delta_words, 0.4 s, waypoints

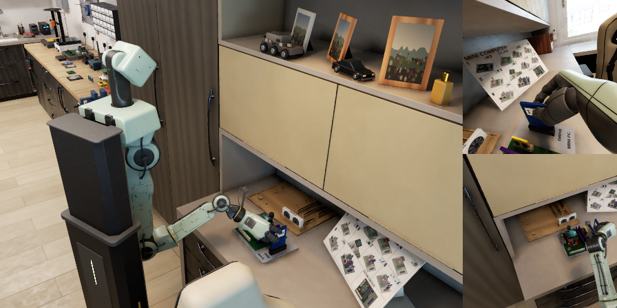R 190 1026 1235, 67 66 33, 50 -7 -87, 0, tips 20 46 148, 29 65 151, 2 64 149, -14 52 67. Base. Camera 1148, 0 47 88, 100 -1 0

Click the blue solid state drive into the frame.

R down 12 near 1 tipright 1 close 1t505539480i497477489m505483491r500500500 B500500500
